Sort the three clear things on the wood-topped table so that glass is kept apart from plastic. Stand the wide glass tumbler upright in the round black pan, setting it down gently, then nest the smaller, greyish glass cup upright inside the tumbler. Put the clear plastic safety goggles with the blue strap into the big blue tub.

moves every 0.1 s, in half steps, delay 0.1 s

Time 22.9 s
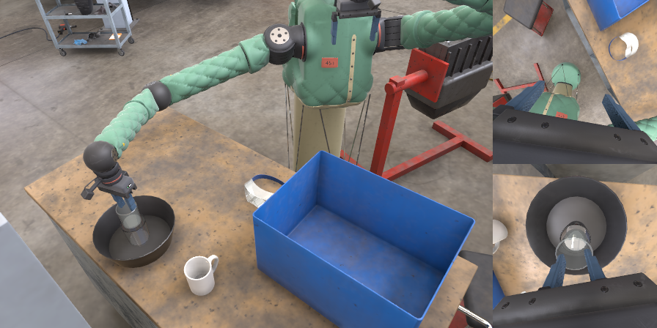C543 R390721442507600502410505543036e400692565 L574633524500600500400500496110e695610509

R502538502
R504542502
R504544502
R502542504
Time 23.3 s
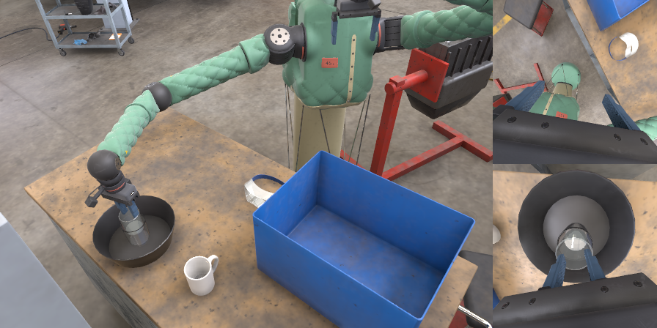C543 R390730442507600502410505543036e400694566 L574633524500600500400500496110e695610509

R502538504
R502528502
R502522502
R502512502
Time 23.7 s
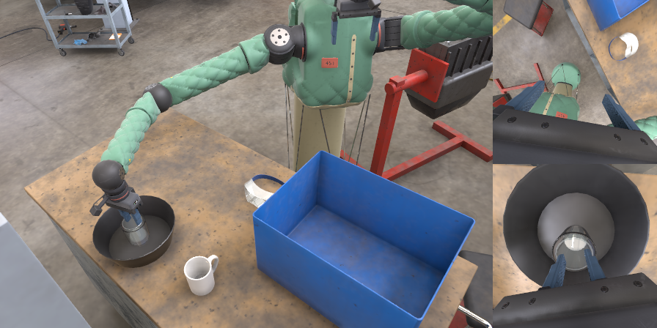C543 R390739442507600502410505543036e400696567 L574633524500600500400500496110e695610509

R502506502
R502504502
hold
R502500504
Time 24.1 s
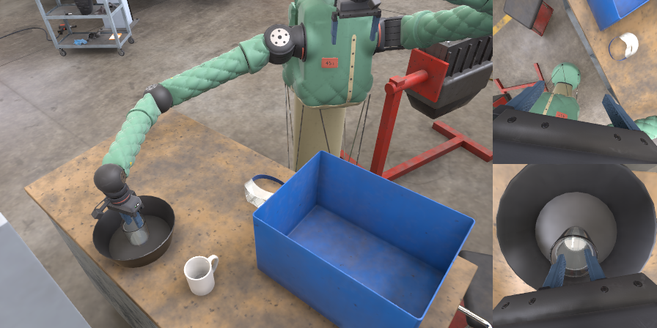C543 R390741442507600502410505543036e400697567 L574633524500600500400500496110e695610509

R502500504500500500490
hold
hold
R502498502
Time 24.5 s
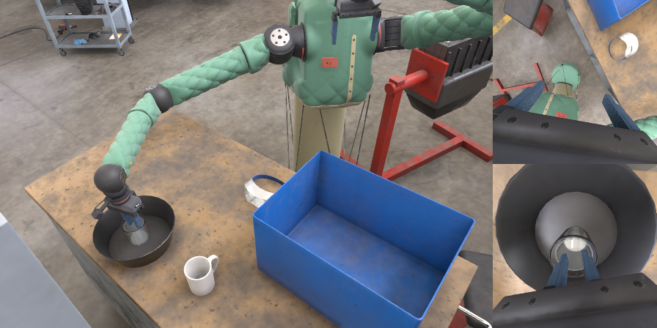C543 R390742442507600502410505543026e400697567 L574633524500600500400500496110e695610509

hold
hold
R504474504 L486518493500494500475
R504452504 L467540482500488500500
R508432504 L452558473500486500500
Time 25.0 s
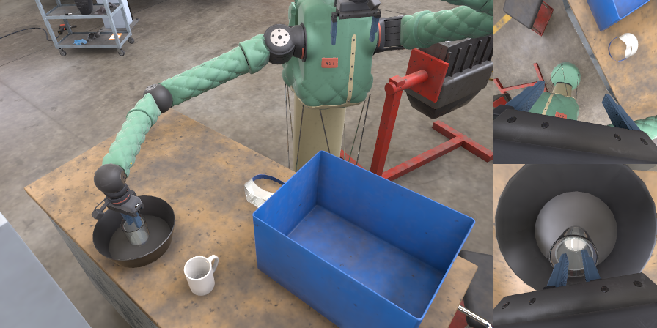C543 R390738442507600502410505543026e400695567 L572636522500600500400500493100e692612507

R519418509500500500540 L442568468500484500500e446524469
R539420522500500500540 L442570468500484500500e444524470
R558428536500500500540 L442568468498486502500e442530468
R567436542500500500540 L442568468498486502500e440532468
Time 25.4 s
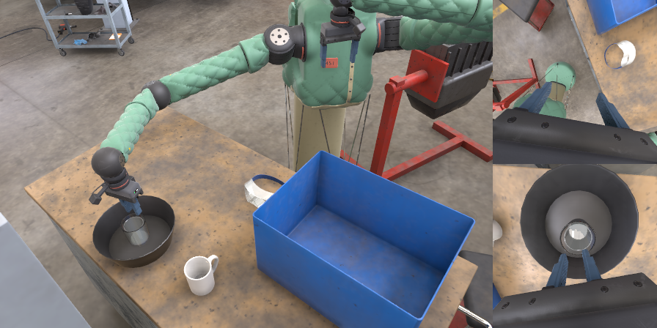C543 R395723445507600502410505543050e398691571 L559651514501600501402501481085e681616501

R572440541500500500540 L442570468498486502500e438532470
R570442540500500498540 L440570466498486502500
R568444538500500498527 L440570464500484502500
R560450534 L440572464500484500500
